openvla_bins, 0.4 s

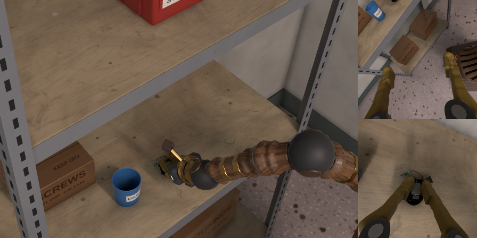R -24 117 1589, -41 -7 91, 81 -48 33, 15. L 115 426 1210, -21 -8 97, 97 11 22, 100. Camera 1953, 6 -67 -74

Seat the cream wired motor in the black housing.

128 130 131 128 128 128 29 128 128 128 128 128 128 255
